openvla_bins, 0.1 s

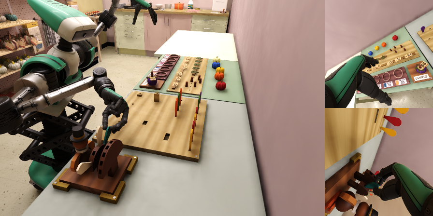R -166 60 651, -19 75 -63, 98 16 -10, 11, tips 15 34 125, 24 61 125, 6 60 125, -10 42 57, -22 41 52. L -101 -484 1163, -2 86 52, -100 -1 -2, 96, tips 15 12 123, 21 -106 124, 4 -106 125, -13 -107 122, -28 -104 102. Base. Camera 502, 2 -86 -52

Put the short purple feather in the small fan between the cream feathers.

132 122 132 131 128 127 39 128 128 128 128 128 128 128 128 128 128 128 130 128 127 129 128 128 128 128 128 128 255 128 128 128 128 128 128 128 128 128 128 128 128 128 128 128 128 128 128
